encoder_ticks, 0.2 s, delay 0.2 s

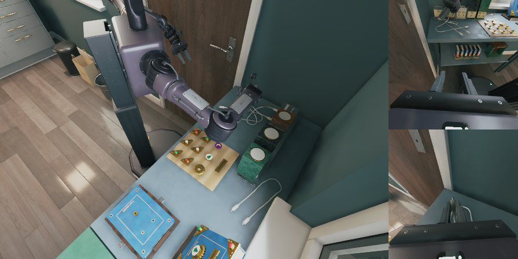R joints 66 64 -81 101 -30 14 -117, 564 -141 88, 38 72 -58, 88 -47 0, 12. L joints 52 110 -83 135 -21 30 -131, 330 226 110, 28 -77 -57, -94 -34 0, 40. Torso joints 676. Base. Camera -18 -829 835, 21 56 -80, 94 -35 0
2795,2774,1121,3193,1706,2206,716,12,2634,3305,1106,3580,1814,2385,558,40,676,0,0,2048

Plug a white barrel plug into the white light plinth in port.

2744,2860,1144,3320,1788,2012,847,0,2634,3305,1106,3579,1814,2384,559,40,676,0,0,2048
